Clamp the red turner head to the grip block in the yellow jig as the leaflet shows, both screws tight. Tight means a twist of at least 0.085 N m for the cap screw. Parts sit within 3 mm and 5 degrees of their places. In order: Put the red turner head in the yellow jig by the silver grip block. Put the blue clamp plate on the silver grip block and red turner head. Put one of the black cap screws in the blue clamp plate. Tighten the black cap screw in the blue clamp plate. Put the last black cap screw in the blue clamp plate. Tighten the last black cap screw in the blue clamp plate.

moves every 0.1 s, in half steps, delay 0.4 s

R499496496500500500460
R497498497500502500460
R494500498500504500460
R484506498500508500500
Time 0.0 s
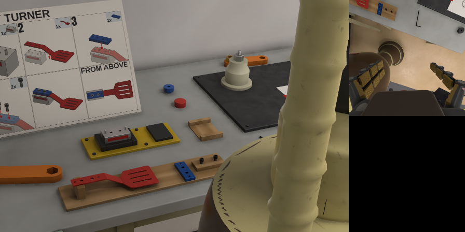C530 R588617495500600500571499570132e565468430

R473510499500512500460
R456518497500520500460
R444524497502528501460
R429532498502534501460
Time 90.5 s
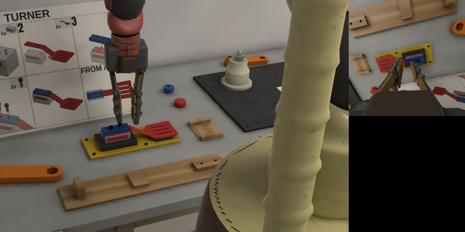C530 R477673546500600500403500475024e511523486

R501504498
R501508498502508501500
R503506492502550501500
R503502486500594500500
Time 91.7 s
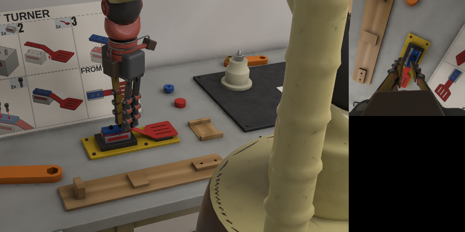C530 R476674542500600500433500574024e510523485

R485502501500622500500
R485502505499620502500
R488502509499620502500
R492504512499622502500
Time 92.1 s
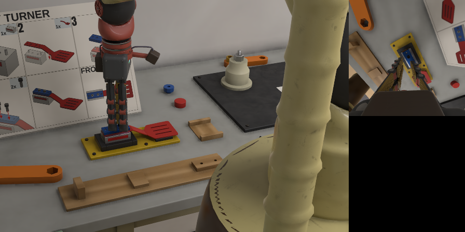C530 R473674541501600500515500599024e508523484

R497504516499622502500
R499504515502622501500
R503504516502620501500
R507502515502620501500
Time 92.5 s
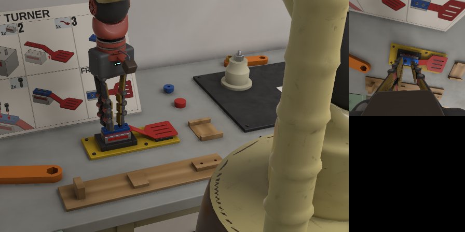C530 R469674543501600500586500551024e506525485

R512504513502622501500
R513502511502622501500
R516502508502622501500
R520504505503622499500
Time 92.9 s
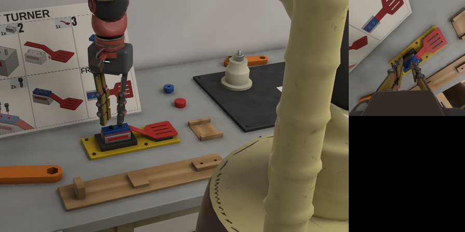C530 R469674547500600499590499456024e506527487

R521504501503620499500
R520504497503620499500
R520504492501622498500
R517502489501614496500
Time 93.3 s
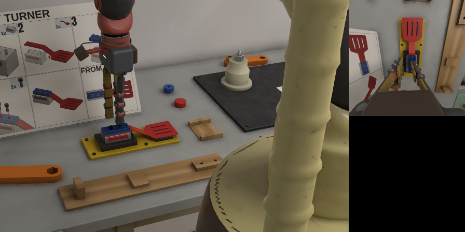C530 R472674549500600499533500406024e508527488

R512496491501572496500
R504490495501520498500
R496490501500456500500
R490492505500406500500
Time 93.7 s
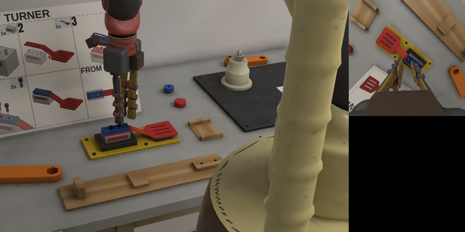C530 R476675548499600500441500419024e510526488

R487494502500384500500
R483496500500380500500
R482496496499380502500
R486496493499380502500
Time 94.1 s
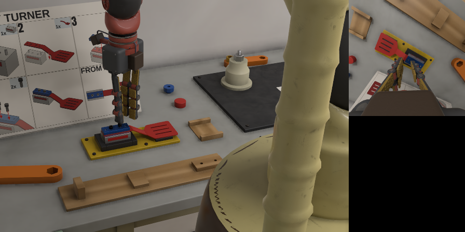C530 R475674549500600500450500413024e510525487

R489496490499380502500
R489496488500380500500
R491496484500380500500
R493496483499380502500
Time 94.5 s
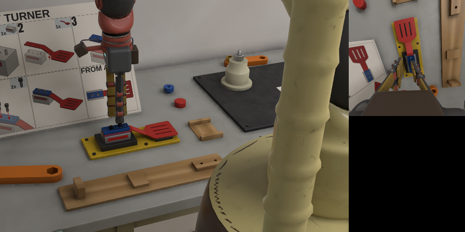C530 R472674549500600500535500406024e508526487

R498496480499380502500
R502496482499380502500
R507496481499378502500
R510498482500378500500
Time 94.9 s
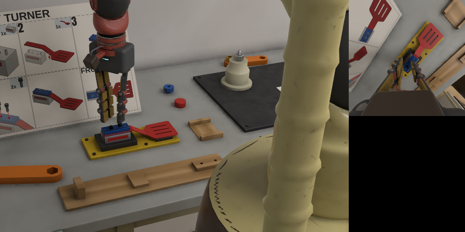C530 R469674546500600500598500478024e507525486

R514498486500380500500
R515498488500380500500
R516496491499380502500
R517496495499380502500
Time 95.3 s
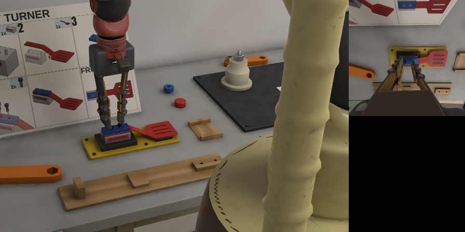C530 R470673543499600500585501553024e507524485

R519496500500380500500
R518498502500380500500
R515496505500380500500
R514496509500380500500
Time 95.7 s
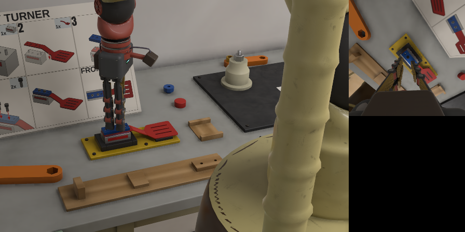C530 R473673541499600500502500600024e508522484

R512496513500380500500
R510498514499380502500
R504496514499380502500
R500496513500386500500
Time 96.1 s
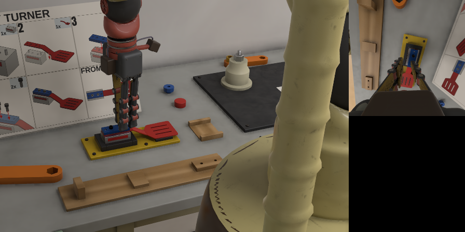C530 R476673542500600500432500573024e510522484

R499496508500428500500
R500496500500474500500
R501496498502496501500
hold
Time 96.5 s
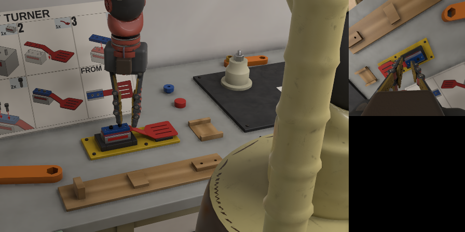C530 R477674545500600500400500495024e511523486

hold
R501504498
R501510496500508500500
R501508490500550500500
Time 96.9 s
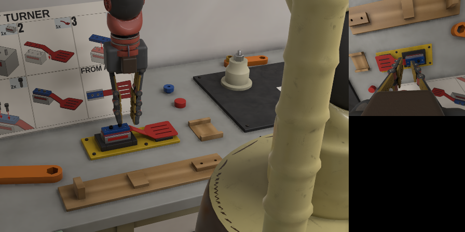C530 R477674546500600500404501473024e511524486

R502504484500594500500
R500504481501616498500
R497502480499622497500
R493504483498622499500
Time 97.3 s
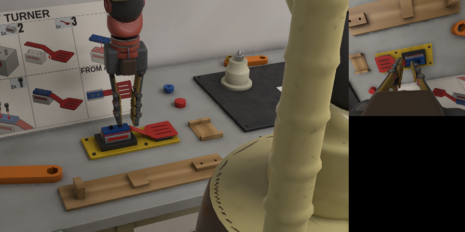C530 R477675546500600500401500487024e511524487

R491504484498622499500
R490502486498622499500
R487502489498622499500
R486502493498622499500
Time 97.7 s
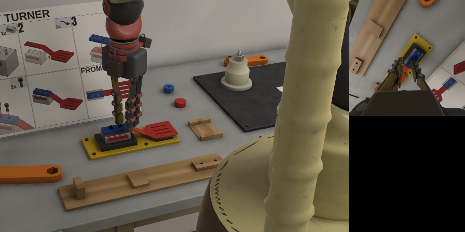C530 R476675542500600500425500567024e510523485

R484504497498622499500
R485504501500620500500
R485504505500620500500
R488502509499622502500
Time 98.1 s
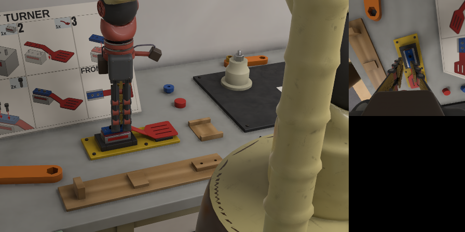C530 R473675541500600500493500600024e508523484

R492502512499622502500
R495504513501622503500
R499504515502622501500
R505504517502622501500
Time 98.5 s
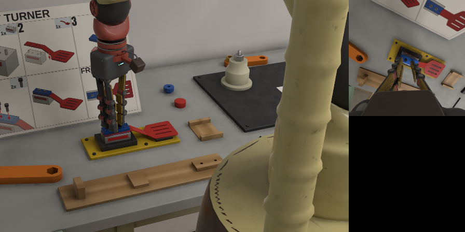C530 R470675542501600500573499569024e506525484

R507504515502620501500
R511504512502620501500
R515504512502622501500
R516504508502622501500
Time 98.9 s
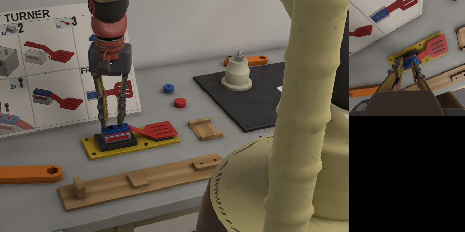C530 R469675545501600500599499487024e506526486

R520504505503622499500
R522504499503622499500
R520504497503622499500
R520504492503622499500
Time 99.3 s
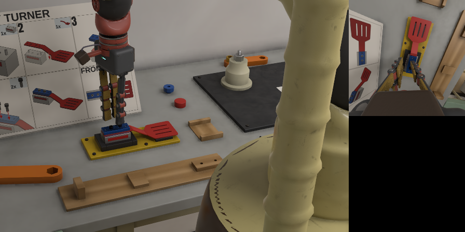C530 R471675549500600499544499410024e508528488

R519502490501612498500
R512496491501572498500
R504490495501520498500
R496490499501456498500
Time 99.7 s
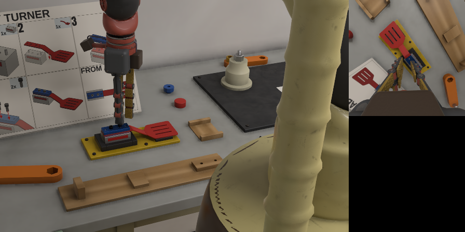C530 R474675549499600500468500405024e509527488

R490492503501406498500
R486496504500384500500
R483496500500380500500
R484496497500380500500
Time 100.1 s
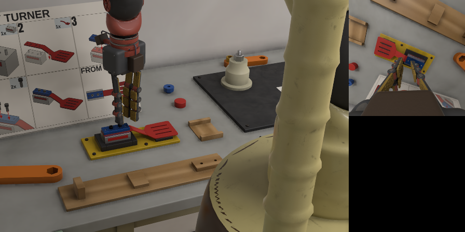C530 R476674548500600500436500423024e510525487

R484496492499380502500
R487496489499380502500
R489496488500380500500
R493496485500380500500
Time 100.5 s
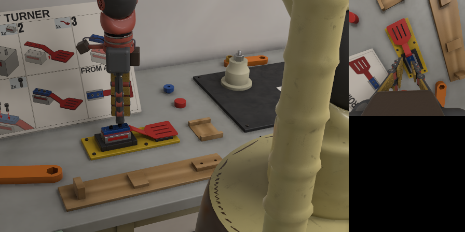C530 R473674549500600501514501401024e509526487

R494496481499380502500
R498496480499380502500
R502496482500380500500
R507498481500380500500
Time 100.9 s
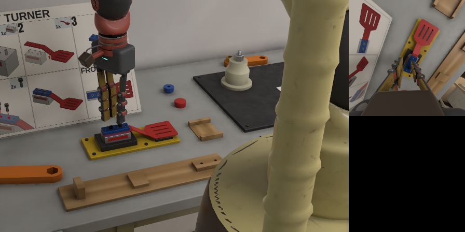C530 R470674547500600500591500457024e507526486

R509498482500380500500
R512496485500380500500
R515496488500378500500
R518496491497378501500
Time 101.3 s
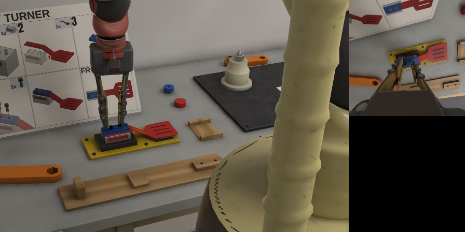C530 R469674543500600500590500543024e507524484

R518496496497380501500
R518496502500380500500
R518498502500380500500
R515498505500380500500
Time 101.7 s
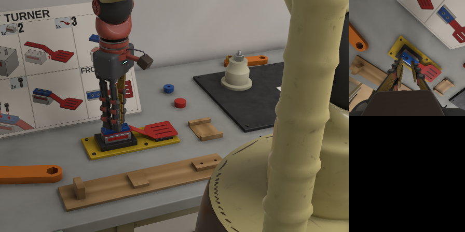C530 R472674541500600500534500594024e507523484

R514498507499380502500
R511496510499380502500
R510496514500380500500
R505496517502380501500
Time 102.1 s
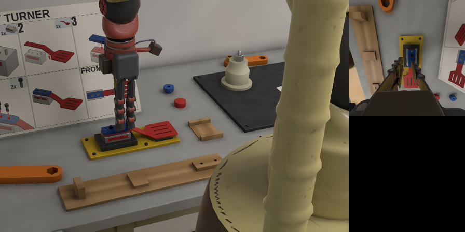C530 R475674541500600499450501586024e509522484

R501496515499388502500
R499496508500428500500
R500496500500472500500
hold
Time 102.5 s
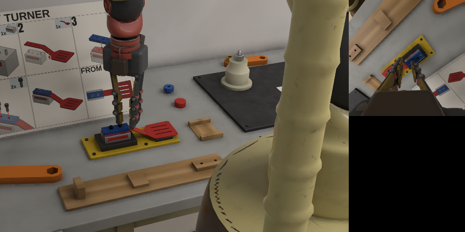C530 R478674544501600500401501516024e511523486

hold
R501504498
R501510498502508501500
R501508492502550501500
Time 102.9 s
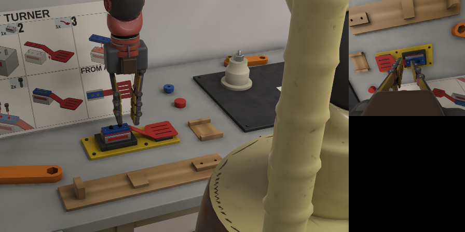C530 R477674546501600500404501473024e511524487

R501504485500594500500
R498504482499616497500
R496504482499622497500
R493504483501622498500
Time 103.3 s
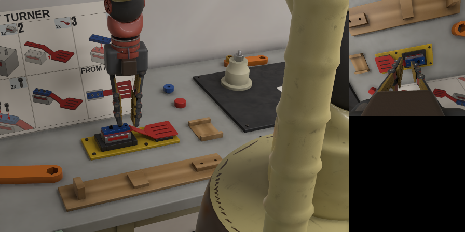C530 R477675546500600500402500479024e511524487

R493504485500622500500
R490502486498622499500
R487502489498622499500
R486502493498622499500
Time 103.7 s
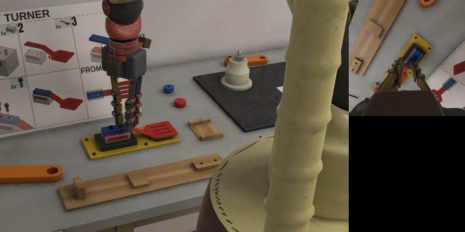C530 R476675543500600500418500558024e510524486

R484504497498622499500
R485504501497622501500
R486504504499620502500
R488504509500620500500
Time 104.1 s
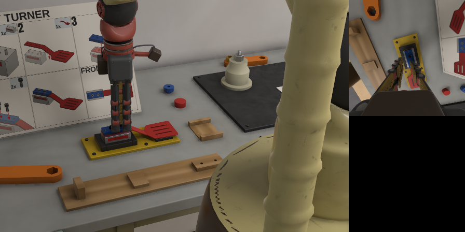C530 R473675541500600501493499600024e508523484

R492504512500622500500
R495504513501622503500
R499504515501622503500
R503504516502622501500
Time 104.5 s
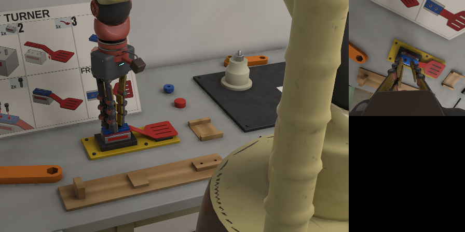C530 R470675543501600500580499560024e506525485

R507504515502622501500
R511504512502620501500
R513504511502620501500
R516504508502622501500
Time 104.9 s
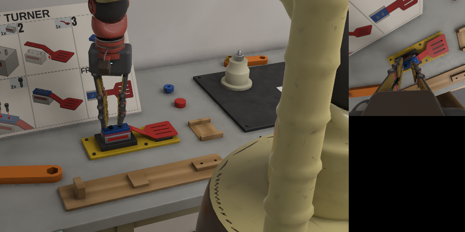C530 R469675546500600500599500487024e506527486

R520504503503622499500
R522504499503622499500
R520504497503622499500
R520504492503622499500
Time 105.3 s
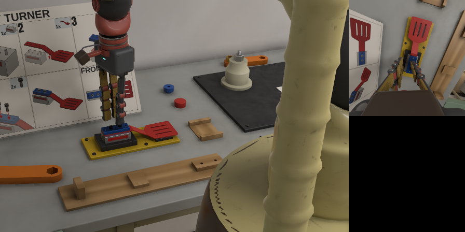C530 R471675549500600499553499415024e507528488

R517502489501612496500
R512496491501572496500
R504492495501520498500
R496490499500456500500
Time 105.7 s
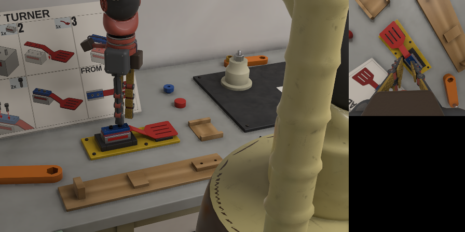C530 R475675549499600500458500409024e510526488

R489492502500406500500
R486494504500384500500
R483496500500380500500
R484496497500380500500
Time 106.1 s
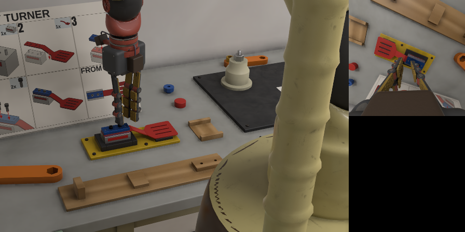C530 R476674548500600500442500418024e510525487

R486496493500380500500
R487496489499380502500
R488496487499380502500
R491496484499380502500
